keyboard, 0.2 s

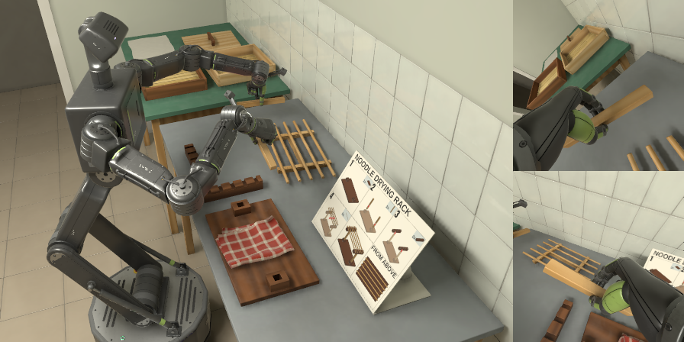R -15 896 1420, -9 91 41, 94 -6 33, 19, tips 14 29 125, 24 61 126, 6 63 126, -10 42 58, -21 41 53. L -18 1058 2000, 1 100 0, 22 -1 -98, 18, tips 15 -29 124, 23 -62 126, 6 -62 125, -10 -42 56, -22 -42 51. Base. Camera 1166, -2 59 81, 100 3 0

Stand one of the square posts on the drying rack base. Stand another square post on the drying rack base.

R> x15 thumb 1 0 -1 L> x15 thumb -1 -1 0 ring 0 -2 -1 B -4 -57 2.5
